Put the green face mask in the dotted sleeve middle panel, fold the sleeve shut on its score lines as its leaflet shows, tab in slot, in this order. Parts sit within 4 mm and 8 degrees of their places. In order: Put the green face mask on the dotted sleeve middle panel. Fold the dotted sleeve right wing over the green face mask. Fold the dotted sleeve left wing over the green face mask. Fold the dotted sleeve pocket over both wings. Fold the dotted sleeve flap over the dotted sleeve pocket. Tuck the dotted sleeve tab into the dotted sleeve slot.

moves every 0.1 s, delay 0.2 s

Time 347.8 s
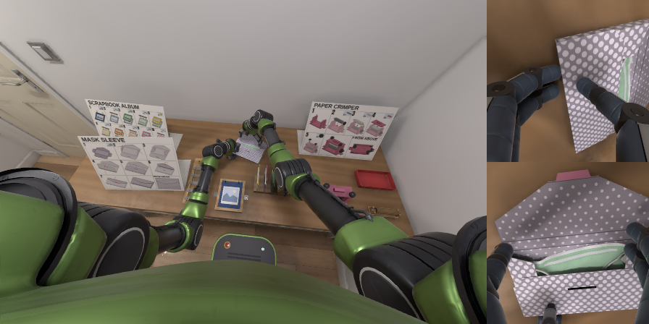C560 R508699405505600507589499454118t500432646i512567647m488567646e537625309 L484702382522593529560463571016t500518646i512485646m488484647e445655268 E506560

hold
hold
hold
R502503494502496499500 Lt500499499
R504506490504493498500
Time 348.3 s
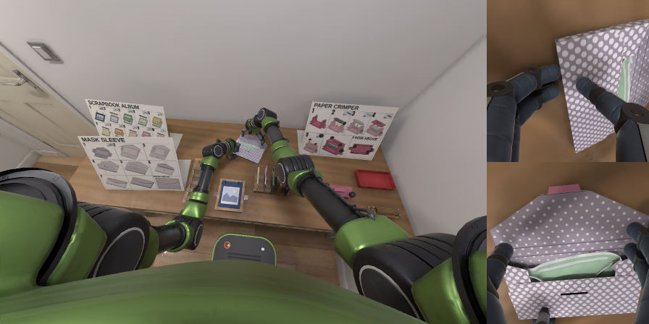C560 R511699406504600506589499455118t500432646i512567647m488567646e539623311 L484702382522593529560463571016t500517646i512484647m488484647e445655268 E506560

R505509490504493498500
R503509493 L500501498500500500500
R502508497 L500501498502500499500
R500507498 L500500498504500498500
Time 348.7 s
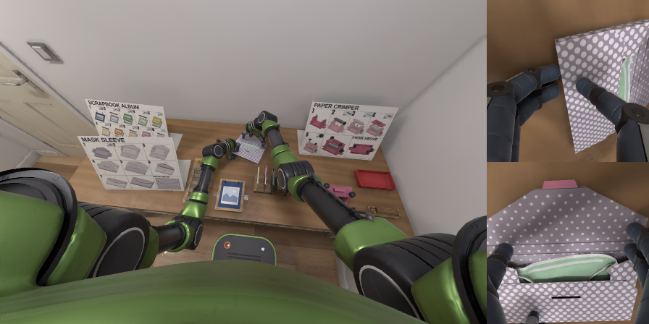C560 R512701404505599510592499461118t500432646i512567647m488567646e540626308 L484702382522593529560464571016t500517645i512484647m488484647e445655268 E506560

R500505499 L500500497507500497500m500499500
R500504499 L500499497508500496500
L500499497509500496500
R501504498t500500499 L500498498508500496500
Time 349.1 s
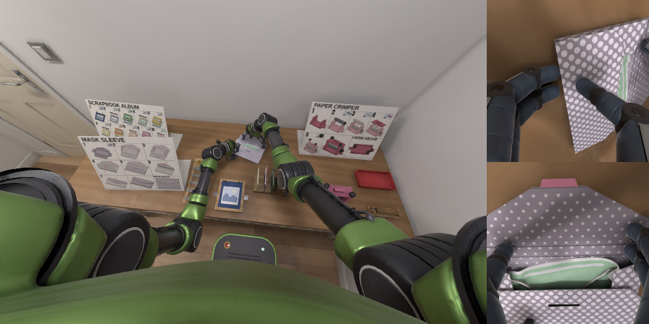C560 R518703399505599510593499462118t500432646i512567647m488568646e547626304 L491702377524591533558459570016t500517645i512484647m488485646e453655261 E506560

Rm500498501 L499499499506500497500
Lt500500501
R501504498
Rm500497501 Li500501500
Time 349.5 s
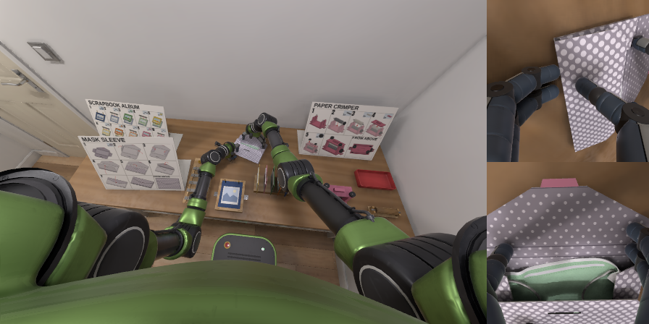C560 R512704404506599510592499461118t500432645i512567647m488568646e540626309 L484702381528587540557451566016t500517645i512483647m488484647e444656262 E506560

hold
hold
R502505499m500496502 L502500502494502501500t500501500
R502505500501499500500 L502500504490505503500
Rt500500501 L502499505489505504500i500501500
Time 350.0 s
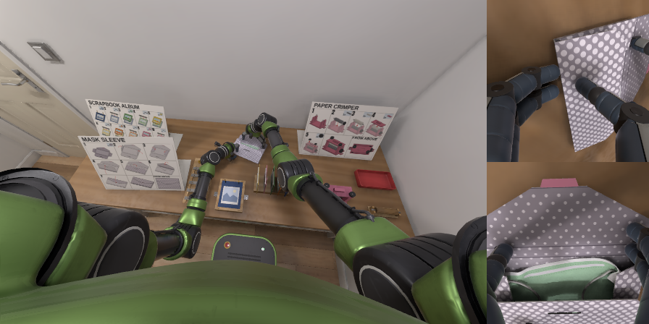C560 R512704404506599510592499461118t500432645i512567647m488568646e540626309 L484702382529587541557450565016t500517646i512483647m488484647e444656262 E506560

L502500505491503504500
Rm500495501 L503500504493501504500
L503500504494500505500
L502501503495500505500t500500499i500502499
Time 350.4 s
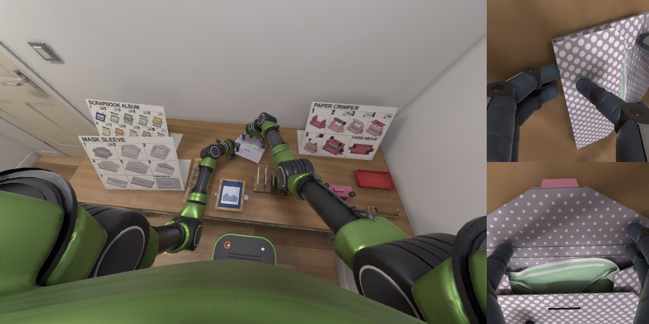C560 R512704405506599511592498462118t500432646i512567647m488568647e540625310 L485702383527591531561459567017t500517646i512483647m488484647e445655268 E506560

L502502502495500505500
Rm500495502 L501502501i500503499
hold
Rm500494502
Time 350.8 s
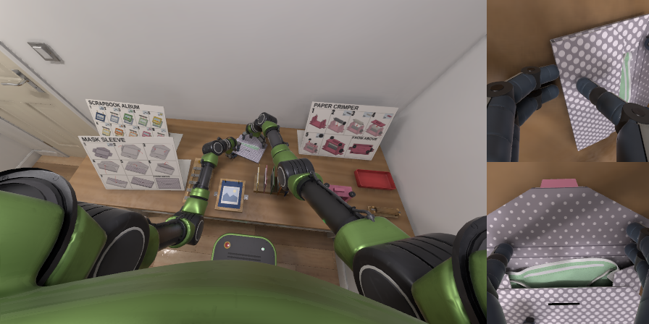C560 R512704405506599511592499462119t500432646i512567647m488568646e540625310 L485702384523594525563466570017t500518645i512483647m488484647e446655272 E506560

hold
Li500504500
Lt500499501
hold
Rm500493502
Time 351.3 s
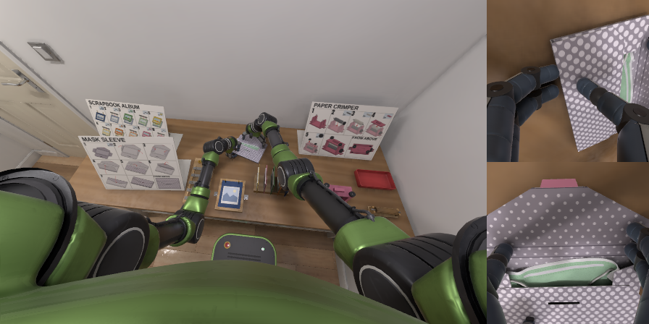C560 R512704405506599511592499462119t500432646i512567647m488568646e540625310 L485702384521595524564468570017t500518645i512483647m488484647e446654273 E506560

Rt500501500 Li500504499
R501506497 Lt500499500
R501506496500501501500 L500502499500502500500i500505499
R502506493500503501500t500501500 L499502499500503500500i500505498
R502506490500505501500 L498502498500506500500
R503506485500508501500m500493502 L497502497500508500500
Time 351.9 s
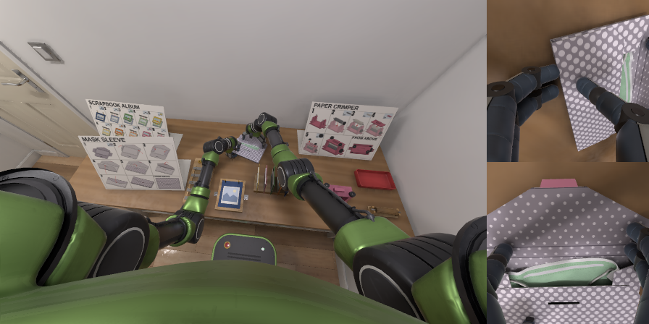C560 R512704405506599511592498462119t500431645i512567647m488568646e540625310 L485702384521595524564468570017t500518646i512483647m488484647e446654273 E506560

R504506482500511501500 L496502496500511501500t500498499
R504506478500513501500 L496502495499513501500t500497499
R504506476500515501500t500502501 L496502495499515500500
R504506474500517502500 L496502495499516500500
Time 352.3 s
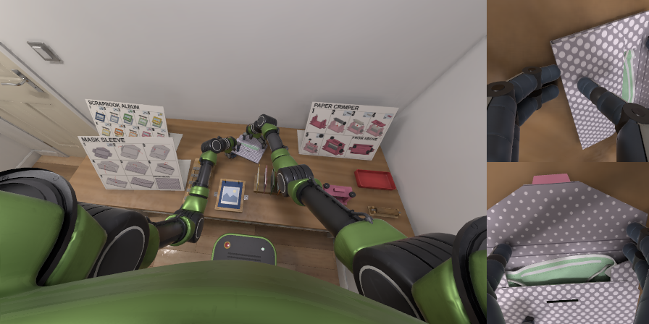C560 R513703402507599510589498455118t500431645i512567647m488566647e540630305 L484702383523595522569468565018t500519646i512484647m488484647e446654273 E506560

R504506473500518502500t500503501 L496502494500517500500t500497499
R504506472500518502500m500496501 L497502494500518500500t500496499
R503506472500518501500 L497502494500518500500
R503506473501517501500 L498502495500517500500
